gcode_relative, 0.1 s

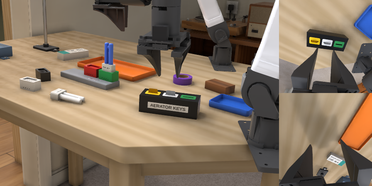R 397 -297 114, -1 -1 -100, 1 100 -1, 75. L 249 174 94, -3 0 -100, -97 23 3, 38. Camera 268 961 315, 5 -94 -33, -100 -7 4

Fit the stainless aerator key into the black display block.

T2 G91 G1 X-1.2 Y-0.3 Z-0.9 A0.0 B0.0 C1.3 S38.1
